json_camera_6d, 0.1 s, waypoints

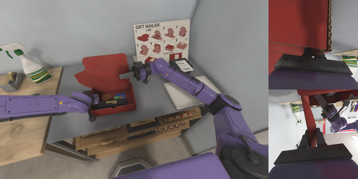R -68 -80 566, -98 20 -7, 21 81 -55, 23. L -233 50 619, -11 -1 99, -98 14 -11, 13. Base. Head -12 51. Camera 548, 0 -63 -78
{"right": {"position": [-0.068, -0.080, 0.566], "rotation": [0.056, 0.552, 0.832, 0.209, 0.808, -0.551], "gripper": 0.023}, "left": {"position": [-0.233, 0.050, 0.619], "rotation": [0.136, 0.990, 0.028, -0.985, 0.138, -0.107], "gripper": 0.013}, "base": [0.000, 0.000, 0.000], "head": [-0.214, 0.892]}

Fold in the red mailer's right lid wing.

{"right": {"position": [-0.073, -0.080, 0.567], "rotation": [0.054, 0.549, 0.834, 0.217, 0.809, -0.547], "gripper": 0.006}, "left": {"position": [-0.233, 0.051, 0.620], "rotation": [0.138, 0.990, 0.021, -0.985, 0.139, -0.105], "gripper": 0.008}, "base": [0.000, 0.000, 0.001], "head": [-0.212, 0.892]}
